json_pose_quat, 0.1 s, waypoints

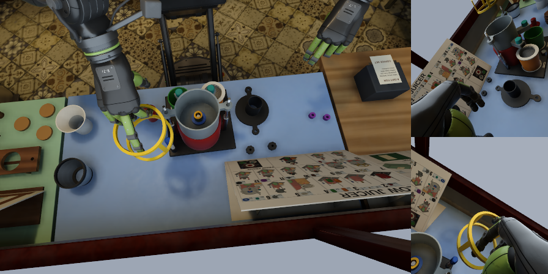R 510 -111 1082, -6 15 -99, 100 -4 -7, 94, tips 15 -12 123, 21 51 123, 4 142 112, -12 50 119, -28 76 109. L 365 338 1013, 0 0 -100, -77 64 0, 45, tips 16 -17 124, 23 -77 126, 6 -77 125, -10 -41 66, -21 -39 60. Base. Camera 722 1 1513, -29 2 -96, 13 99 -2
{"right": {"position": [0.510, -0.111, 1.082], "rotation": [0.077, -0.722, -0.687, -0.030], "gripper": 0.094, "thumb": [0.015, -0.012, 0.123], "index": [0.021, 0.051, 0.123], "middle": [0.004, 0.142, 0.112], "ring": [-0.012, 0.050, 0.119], "little": [-0.028, 0.076, 0.109]}, "left": {"position": [0.365, 0.338, 1.013], "rotation": [0.002, 0.422, -0.906, -0.001], "gripper": 0.045, "thumb": [0.016, -0.017, 0.124], "index": [0.023, -0.077, 0.126], "middle": [0.006, -0.077, 0.125], "ring": [-0.010, -0.041, 0.066], "little": [-0.021, -0.039, 0.060]}, "base": [0.000, 0.000, 0.000]}

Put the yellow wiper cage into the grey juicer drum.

{"right": {"position": [0.471, -0.049, 1.101], "rotation": [0.077, -0.715, -0.694, -0.026], "ring": [-0.012, 0.051, 0.118]}, "left": {"position": [0.364, 0.338, 1.012], "thumb": [0.016, -0.016, 0.124], "index": [0.024, -0.077, 0.126], "ring": [-0.010, -0.041, 0.065]}}
